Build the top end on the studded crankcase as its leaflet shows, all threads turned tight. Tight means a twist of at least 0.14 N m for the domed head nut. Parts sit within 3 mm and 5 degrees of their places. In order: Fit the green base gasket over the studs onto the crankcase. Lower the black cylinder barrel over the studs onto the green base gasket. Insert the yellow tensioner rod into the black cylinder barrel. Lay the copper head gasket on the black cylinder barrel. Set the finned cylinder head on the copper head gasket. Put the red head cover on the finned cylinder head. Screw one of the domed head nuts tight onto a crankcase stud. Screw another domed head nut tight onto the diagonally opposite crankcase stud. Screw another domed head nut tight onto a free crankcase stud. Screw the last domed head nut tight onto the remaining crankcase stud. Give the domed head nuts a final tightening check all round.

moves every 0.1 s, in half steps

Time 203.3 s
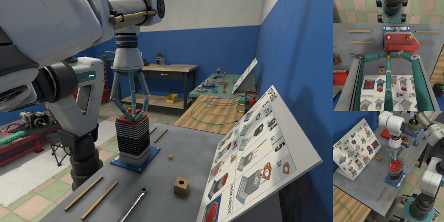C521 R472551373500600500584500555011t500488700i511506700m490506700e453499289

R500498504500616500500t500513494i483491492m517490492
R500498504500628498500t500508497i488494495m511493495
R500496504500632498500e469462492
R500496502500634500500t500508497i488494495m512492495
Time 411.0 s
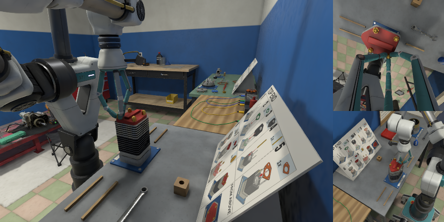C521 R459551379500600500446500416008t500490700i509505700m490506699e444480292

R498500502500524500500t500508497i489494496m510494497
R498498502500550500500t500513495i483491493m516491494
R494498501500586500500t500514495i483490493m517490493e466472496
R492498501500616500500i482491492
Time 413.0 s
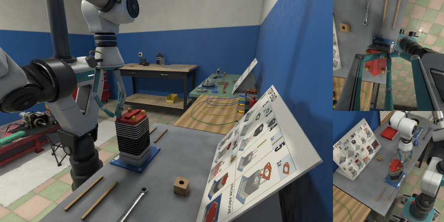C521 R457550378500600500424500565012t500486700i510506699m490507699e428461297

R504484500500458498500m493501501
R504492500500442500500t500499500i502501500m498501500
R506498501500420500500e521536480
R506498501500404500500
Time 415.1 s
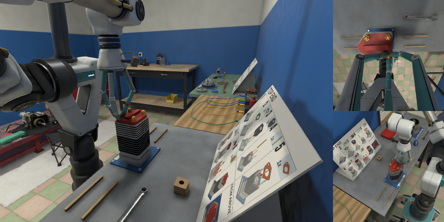C521 R459551379500600500417500444011t500489700i511506699m489506700e442477292

R498498502498518500500t500506497i492495497m508495497
R496500501500542500500t500512495i486491494m515492493e476484497
R494500501500572498500t500515494i483490493m518490492
R492498501500596498500
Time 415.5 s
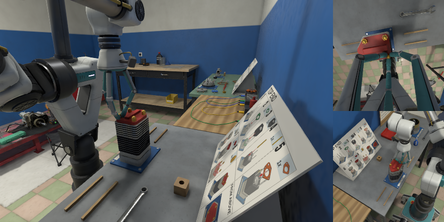C521 R459552379500600500410500456008t500490699i510505699m491506699e439474293

R492498501500612500500t500514495i482493493m515489493
R492498499500616502500i481496493m512488494e459460507
R490498499500610502500i479499493m509486495
R490496503500598500500i485496494m513489493
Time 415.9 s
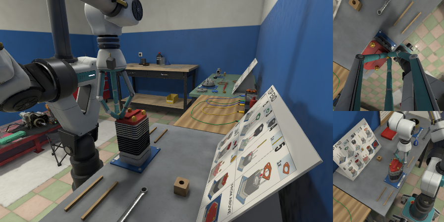C521 R458552378500600500405500530004t500490699i507499697m494507699e433467295

R491498505500566500500i488499496m515488493
R493498505500526500500
R497498506500478500500i488502497m513486493
R500498504498446502500
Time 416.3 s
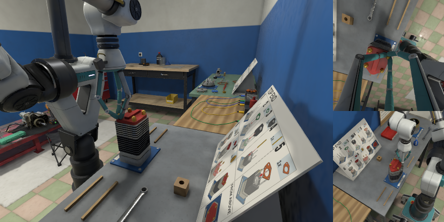C521 R458552378501600500414500551006t500489699i508496697m495508699e431465295

R500498504498452502500i486504496m511484493
hold
R497498506500490500500m511482493
hold
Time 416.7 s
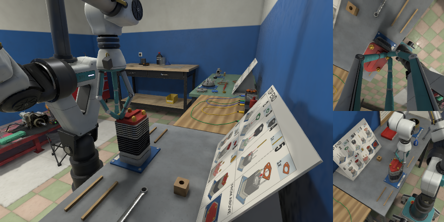C521 R459552378500600499405500532006t500489699i507498698m495509699e433467295

Rt500515495m510481493
Rt500511496i491501497m510489495
Rt500504499i496501499m503495499
R499496506t500499500i501500500m499500500
R500492504500496500500t500498500i502501500m497501500e489502493
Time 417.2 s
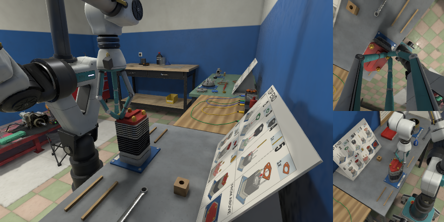C521 R459552378500600500405500531006t500489699i508498698m496509699e434467295

R500488504500486500500t500497500i502501500m497501500e491504491
R499488506500456500500t500497500i502502500m497502500e501514488
R499488508500426500500t500495500i505505500m495502500
R495492507500402500500t500496500i505507501m494500500
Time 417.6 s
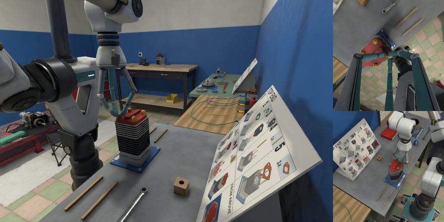C521 R458550379500600500400500500016t500484699i512501698m491511699e435468294

R491494507500396500500t500498500i504507501m494499500
R485498506500410500500m496498501e520534486
R483504506500432500500i501503501
R485510506500460500500
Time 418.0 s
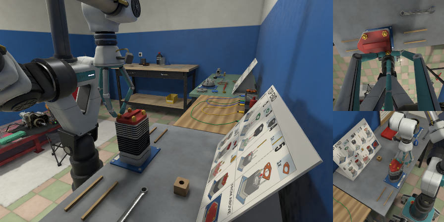C521 R457549379500600500412500453021t500483699i515507699m486510699e439474293

R489514505
R496510503i500501500
R498504504
hold
hold
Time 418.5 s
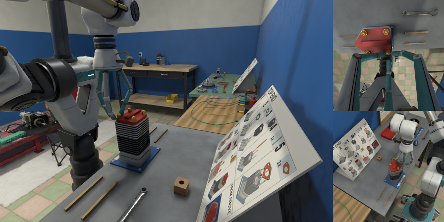C521 R455552380500600500416500446021t500483699i515509699m485509700e441475293

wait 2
R502498502
R504498499
R505500495500502500500
R505500495500506500500
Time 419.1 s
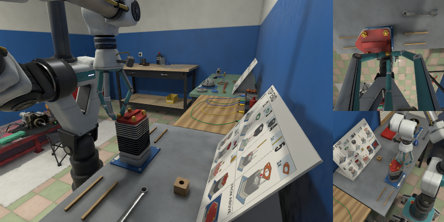C521 R456552379500600500416500447022t500483699i515509699m485509700e440476292

R505498495498508500500
R507498493498512500500
R507498491498514500500
R500498496500512500500
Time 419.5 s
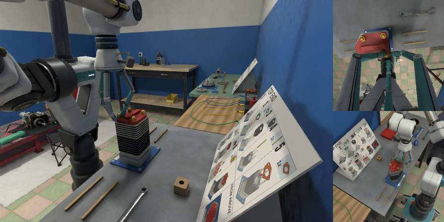C521 R457552378500600500412500453022t500483699i515509699m485509700e439476291

hold
hold
Rt500501500
hold
hold
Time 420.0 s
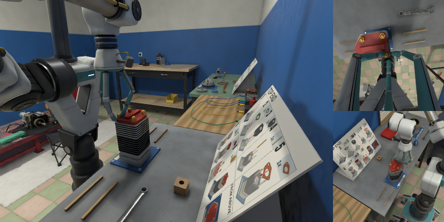C521 R457552378500600500411500454022t500482700i515509699m485509700e439476291

hold
hold
hold
hold
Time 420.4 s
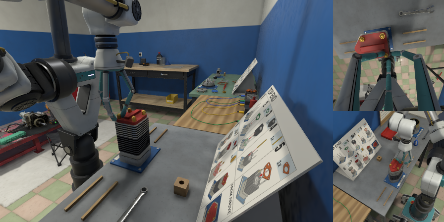C521 R457552378500600500411500454022t500482700i515509699m485509700e439476291

hold
hold
hold
hold
hold
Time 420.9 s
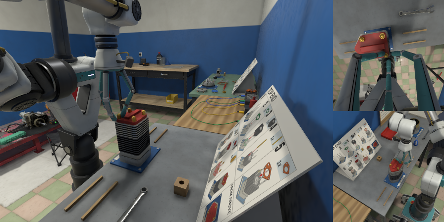C521 R457552378500600500411500454022t500482700i515509699m485509700e439476291

R496500500
R494498497
R491498495
R491498493
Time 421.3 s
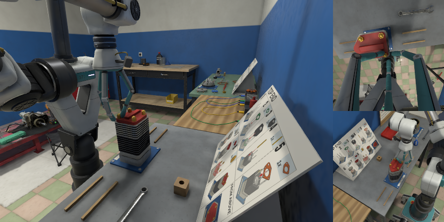C521 R456551377500600500411500454024t500479700i515509699m485509700e438476291

R491498495t500504499
hold
R494500499t500507498
Rt500508498
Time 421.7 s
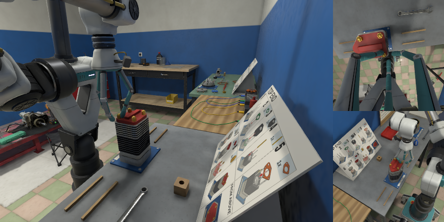C521 R456551376500600500411500454025t500477700i515509699m485509700e437477290

Rt500509498
Rt500505498m500499500
R498500502500498500500i498499499m502498499
R501500504500494500500t500509497i493496497m507495497
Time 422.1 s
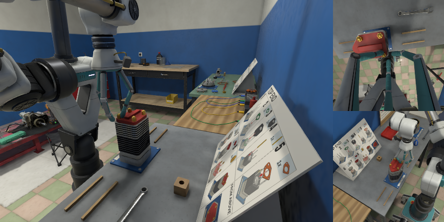C521 R456551376500600500411500454025t500477700i515508699m486509699e437477290

R507498509500490500500t500514496i487493495m513492495
R512498514498486500500t500517495i485491494m515491494
R512498516498486500500i489494496
R510496515500488500500t500513497i492496498m509495497
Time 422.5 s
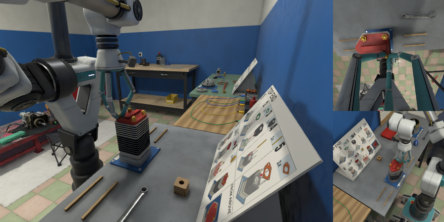C521 R458552378500600500415500447005t500486698i506504696m496505696e440477291

R506496513500492500500t500510497i491495497m509491496
Ri490493496m509488495
R503498508t500507498i491493496m506488496
Rt500505498i492495497m504489497
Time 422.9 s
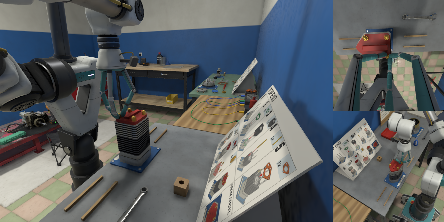C521 R459551378500600499417500444007t500487698i506505697m496507697e442477292

Rm503489497
Rt500505499i493496498m502489498
Rt500506499i492496497m504488497
Rt500508498i489494496m508485495
Rt500507498i491495496m505487496
Rt500504499i495498498m503492498
Rt500502499i498499499m500495499
R501498508t500499500i500499500m500499500
R501498506500504500500i501500500m499500500
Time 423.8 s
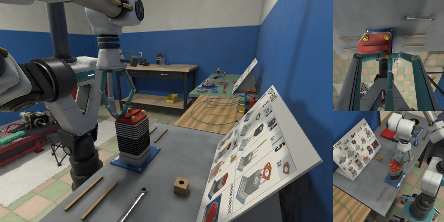C521 R459551378500600499417500444009t500486698i507507697m496509697e442477293

R501498506500508500500t500499500
hold
hold
Rt500501500m499497500
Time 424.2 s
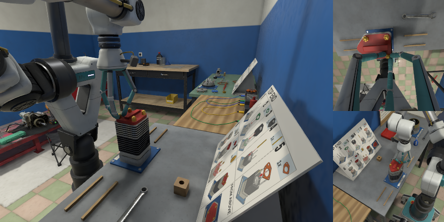C521 R459551378500600499415499447011t500486698i508507697m495510697e442477293

Ri498499499
Rm498496500
hold
Ri498498499
Rm499496499
Rm499495499
hold
Ri497498499
Ri498498499
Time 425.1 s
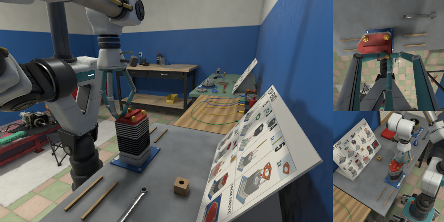C521 R459551378500600499415499447011t500486698i508507697m491508697e442477293

R500498504500502500500t500497500i500500499m500499499e489500493
R500498504500504500500i501500499m500500499
Ri501500499
Rm501501499
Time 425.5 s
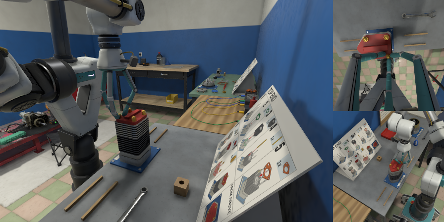C521 R459551379500600500414500449014t500483698i509507697m490508697e441476293

Rm501501500
Ri500500501
R500500504i500501501m501501500
Rm501501500
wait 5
R500492502t500496500i506502500m494502501
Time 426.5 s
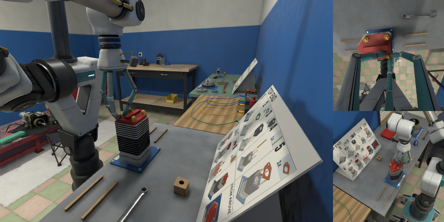C521 R459552379500600500414499449016t500483698i510508697m491510697e441476293

R500486502t500496501i507502501m492502502
R498480504t500496501i508502502m491501502
R498478504t500498501
R498484504m497500501
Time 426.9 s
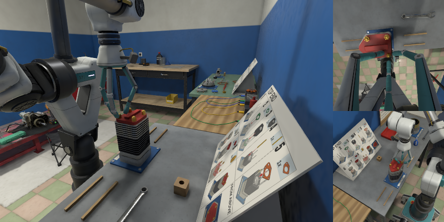C521 R459549379500600500414500449029t500479699i518511699m482511699e440475293

hold
hold
hold
R500502502t500505500i496498500m504497500
R500506502
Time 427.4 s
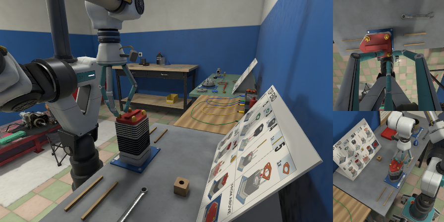C521 R459548379500600500414500449029t500479700i518510699m482511700e440475293

R500512502t500505500i496498500m504497500
R500514504t500501500i499499500
R500514504t500506498i493496498m507496498
R498510504t500502500i499499500m502499500
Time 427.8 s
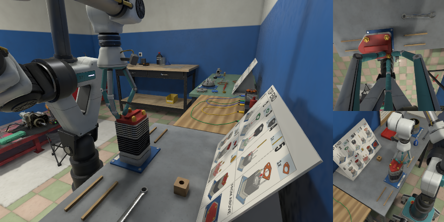C521 R459551379500600500414499449018t500484699i513508699m487508699e441476293

Rt500503499i496498499m504498499
Rt500506498i492495497m509495497
Rt500499501i501500501m499501501
Ri503501501
Ri503502502m497502502
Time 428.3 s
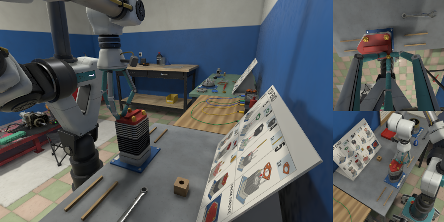C521 R459551379500600500414499449012t500487699i511506699m489506699e441476293

Rt500502500i499500500m501499500
Rt500503499m503498499
R500500504t500507498i491495497m509494497
Rt500503500i497498500m503498500
Rt500503499i496498499m505497498
R500498502t500507498i491495497m510494496
Rt500510496i488493494m513492494
Ri488493494
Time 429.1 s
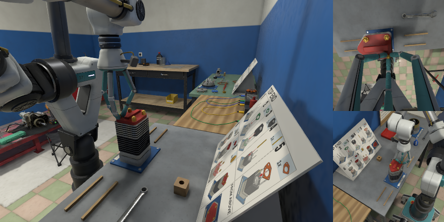C521 R459552379500600500414499449008t500489699i509506699m491505699e441476293

R498498502500502498500m513492494
R496498501500512498500i488493495m514492494
R494498499500524500500
R492498499500536500500t500510496
